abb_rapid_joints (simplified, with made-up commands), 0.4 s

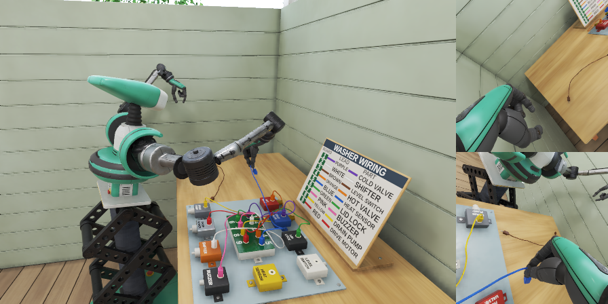R joints 119 76 -92 88 133 -101 -93, 444 -357 201, 16 7 -98, -37 93 0, 0, tips 16 42 126, 16 54 126, 7 45 63, -10 43 56, -22 41 51. L joints 135 78 -76 91 109 -101 -8, 423 386 379, 0 -1 -100, -85 52 0, 16, tips 15 -25 124, 16 -68 125, 7 -43 74, -10 -40 65, -21 -39 60. Torso joints 205. Base. Camera -155 -1183 594, 48 82 -32, 86 -51 0
T_ROB_R: MoveAbsJ [118.8,76.4,-92.0,88.0,132.9,-100.7,-93.2], v10, fine, tool0;
T_ROB_R: g_MoveTo 0.0;
T_ROB_R: Set_thumb [15.6,41.8,125.9];
T_ROB_R: Set_index [16.2,53.5,126.2];
T_ROB_R: Set_middle [6.5,45.3,62.6];
T_ROB_R: Set_ring [-10.1,42.6,55.8];
T_ROB_R: Set_little [-21.8,41.5,50.8];
T_ROB_L: MoveAbsJ [134.9,77.8,-76.0,91.2,109.4,-101.2,-7.8], v10, fine, tool0;
T_ROB_L: g_MoveTo 15.8;
T_ROB_L: Set_thumb [15.2,-25.1,124.1];
T_ROB_L: Set_index [15.5,-68.3,125.1];
T_ROB_L: Set_middle [6.5,-43.4,73.9];
T_ROB_L: Set_ring [-9.5,-40.2,65.5];
T_ROB_L: Set_little [-21.4,-38.9,59.9];
Set_torso [205.3];
Set_base [0.0,0.0,0.0];

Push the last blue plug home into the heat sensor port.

T_ROB_R: MoveAbsJ [115.9,65.8,-93.9,83.5,134.5,-104.3,-105.9], v150, fine, tool0;
T_ROB_R: Set_thumb [16.0,59.6,120.2];
T_ROB_R: Set_index [18.2,38.9,121.3];
T_ROB_R: Set_middle [6.6,45.1,63.1];
T_ROB_R: Set_ring [-10.2,42.7,55.7];
T_ROB_R: Set_little [-21.4,41.5,50.9];
T_ROB_L: MoveAbsJ [134.9,77.7,-75.9,91.2,109.4,-101.2,-7.8], v10, fine, tool0;
T_ROB_L: g_MoveTo 15.4;
T_ROB_L: Set_thumb [15.7,-25.9,124.4];
T_ROB_L: Set_index [15.2,-68.8,125.1];
T_ROB_L: Set_ring [-9.5,-40.2,65.2];
T_ROB_L: Set_little [-21.2,-38.9,60.0];
Set_base [0.0,0.1,0.0];
